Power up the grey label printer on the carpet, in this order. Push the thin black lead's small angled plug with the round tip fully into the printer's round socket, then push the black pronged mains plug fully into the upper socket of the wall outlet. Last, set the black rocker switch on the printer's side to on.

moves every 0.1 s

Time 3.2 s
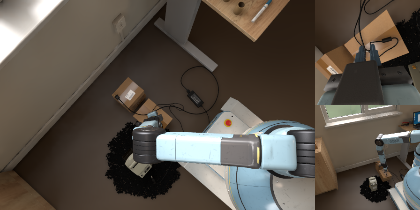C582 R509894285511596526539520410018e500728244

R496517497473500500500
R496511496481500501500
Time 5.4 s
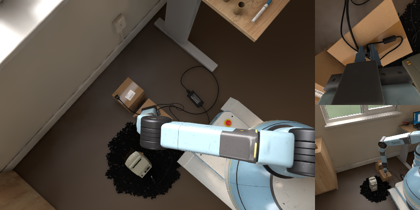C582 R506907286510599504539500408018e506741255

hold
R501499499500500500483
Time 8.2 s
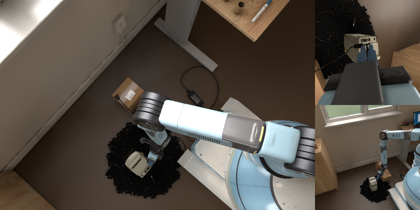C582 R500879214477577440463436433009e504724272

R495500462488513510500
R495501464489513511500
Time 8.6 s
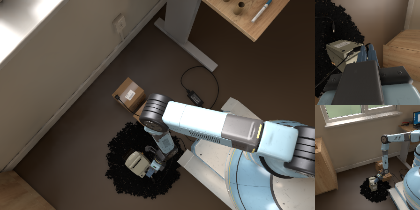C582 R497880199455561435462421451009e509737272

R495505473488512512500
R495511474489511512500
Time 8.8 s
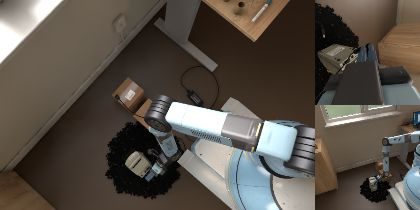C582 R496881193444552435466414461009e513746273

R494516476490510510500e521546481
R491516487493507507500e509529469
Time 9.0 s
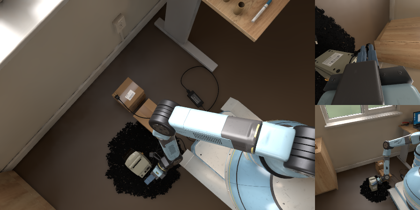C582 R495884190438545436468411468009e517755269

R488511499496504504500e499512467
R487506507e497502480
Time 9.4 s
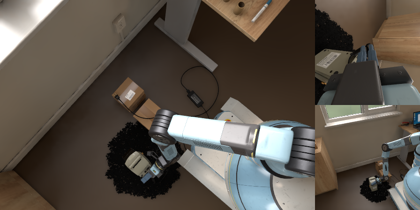C582 R489888192434541437471409472009e517758261

hold
hold
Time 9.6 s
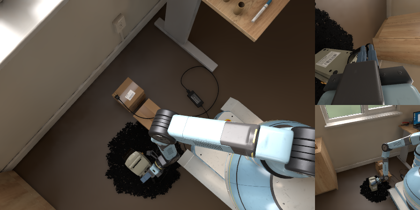C582 R489888192434541437470409472009e517758261

hold
R501502501e499501492
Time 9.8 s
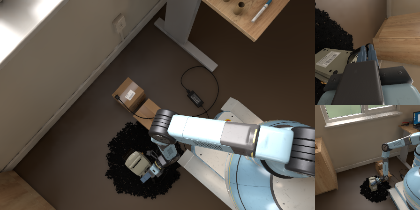C582 R489888192434541437470409472009e517758261

R502505502e498502484
R502505501e498502481
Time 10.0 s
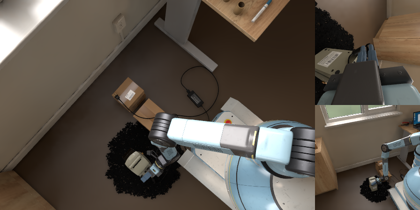C582 R489890192434541436471409472009e516758258

R501503500e498501482
R500502499e498501484
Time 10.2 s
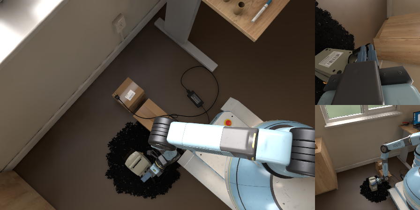C582 R490890192434541436470409472009e516758254

R499502500e499501486
R499501500e499501487
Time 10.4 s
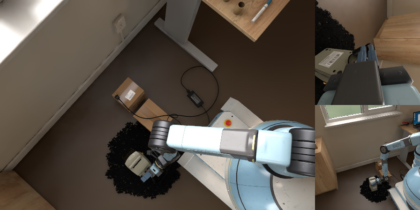C582 R489891192434541436471409472009e515759251

R500501499e499501487
hold
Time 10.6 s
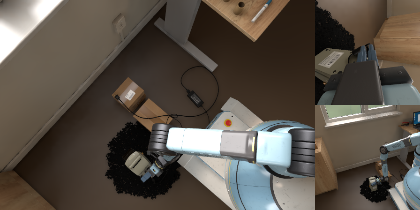C582 R489891192434540436471409472009e515758248

hold
R500500500500500500509
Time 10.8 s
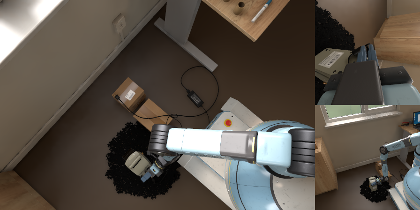C582 R489891192434540437471409472009e515758248

R501500500e500501495
R501501500e500500493
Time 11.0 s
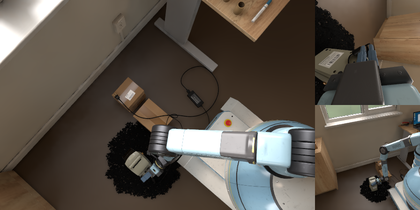C582 R489891192434540436471408472009e515759247

Re500500494
R501500501500500500509
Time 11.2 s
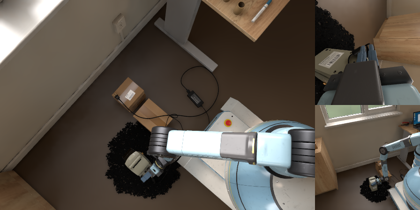C582 R489892192434540436471408472010e515759246

hold
R501500502501500499500
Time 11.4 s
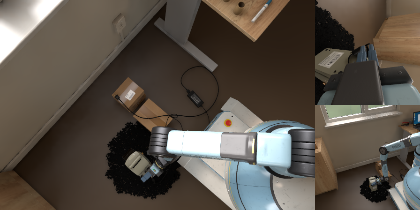C582 R489891192434540436472408472010e515759246

R502500502
R502500503
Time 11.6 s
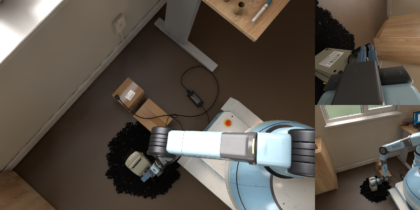C582 R490891192434540436471409472010e514758245

R502500503
R502501503
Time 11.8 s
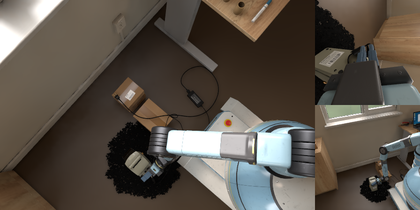C582 R490891193434540436471408472010e514758246

R503501503501501499509
R503502503
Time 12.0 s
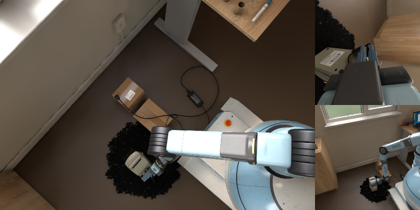C582 R490891193434540437471409472011e515758246

R502502503
R502502503500500499509
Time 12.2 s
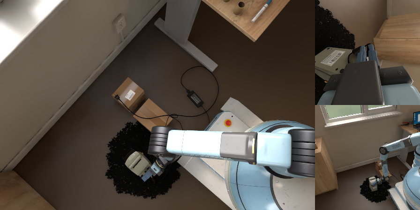C582 R490892193434540436471408472011e515758246

hold
R502502502
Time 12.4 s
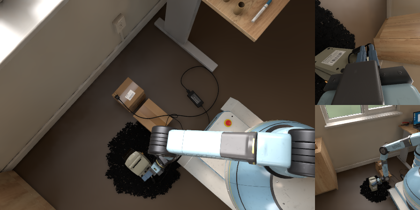C582 R491892193434540436471408472011e515759246

Re500500495
hold
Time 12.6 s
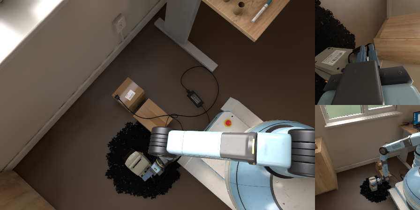C582 R491892194434540436471408472011e515759246

R501501502501500499509
hold
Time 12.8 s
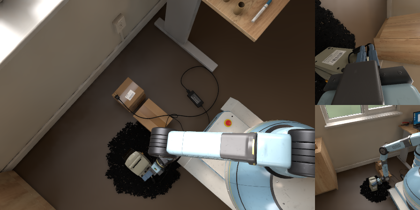C582 R491892194435540436471408472012e515759245

hold
R500502501501501499500
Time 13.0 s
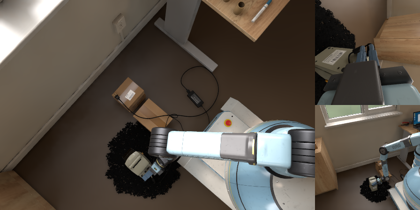C582 R491892194435540436471408472012e515759245

hold
hold
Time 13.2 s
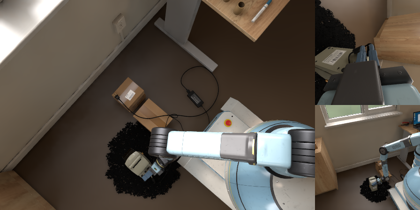C582 R491892194434540436471409472012e515759245

hold
hold
hold
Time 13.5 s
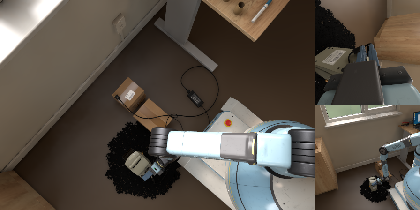C582 R491892194434540436471409472012e515759245

hold
R501500500501500499490
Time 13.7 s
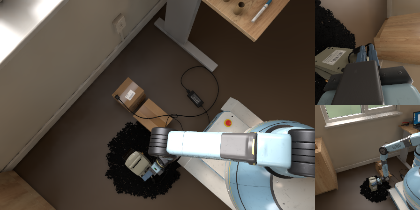C582 R491892194434540436471409472012e515759245

R501499500501500499510
R500499500500500499504
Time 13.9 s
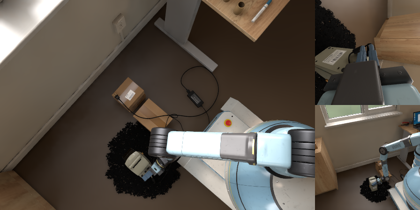C582 R491892194434541437471409471013e514758245

R500499500
hold
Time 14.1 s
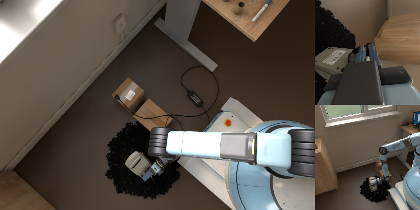C582 R491892194435541436470409472015e514758245

hold
R503498502
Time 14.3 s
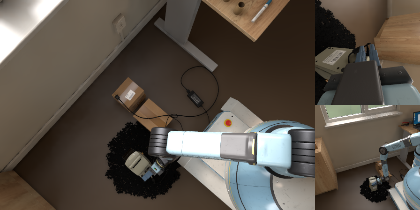C582 R491892194435541436470409472015e514758245

R505496505
R506494506501500500497
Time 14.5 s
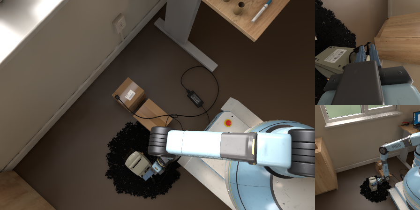C582 R492891195435541437470409471012e514758246

R505492505501500500485
R501489503500500500500
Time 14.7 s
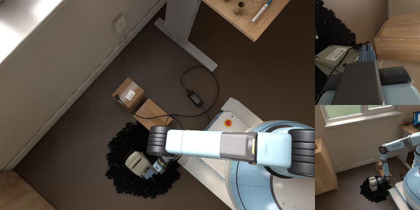C582 R493889196435542437470409471000e513756246

R495487500
R489491498
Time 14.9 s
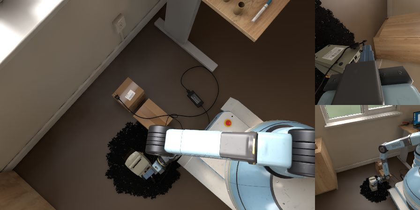C582 R492887196435541437470409471000e512754247

R486497497
R490501498
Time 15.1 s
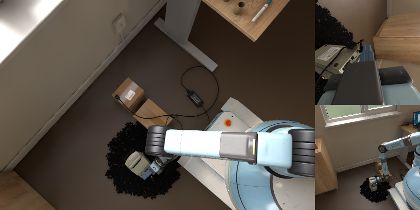C582 R489887195435541437470409471000e511753246

R496502500
R500504501
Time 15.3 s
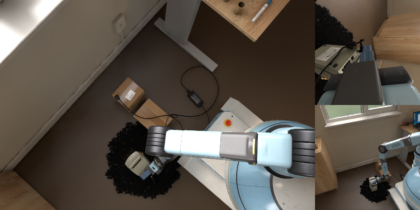C582 R489888195435541437470409471000e512754246

R500504500
R500504500
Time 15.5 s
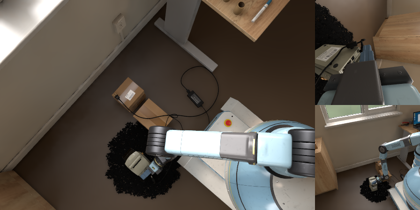C582 R488888196434541437471409471000e512755246

R501506500
R502508501
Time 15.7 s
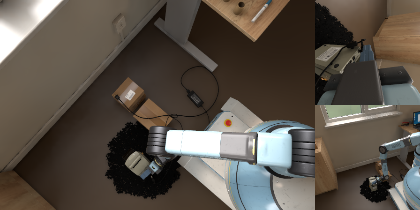C582 R488889196434540436471409472000e513755246

R502508500
hold
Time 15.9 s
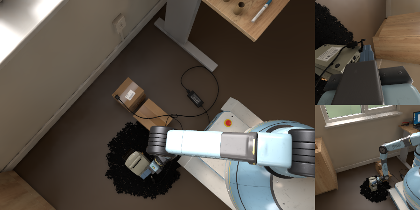C582 R488889196434540436472408472000e513756246

hold
R501499500
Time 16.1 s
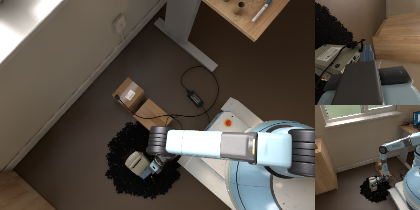C582 R489889196434540436472408472000e513756246

R501491500501501498500
R499482501499503498500
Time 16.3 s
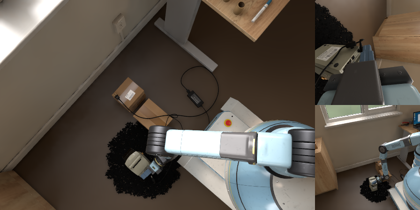C582 R489887196434541437470409472000e512755246

R498476504497505499510
R496475509493509499507
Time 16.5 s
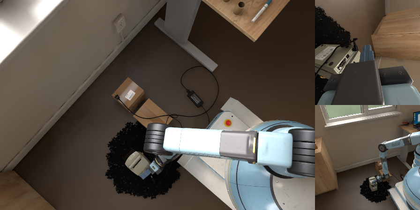C582 R488883197432540438469408475000e510751248

R495478513490512498509
R494481516488514498500
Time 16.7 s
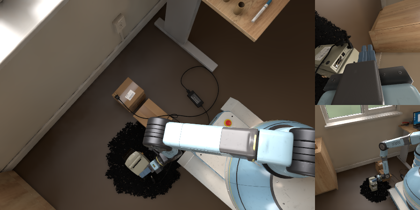C582 R487878200426536443465407487004e510750253

R493484518488514499506
R493487520488515499500
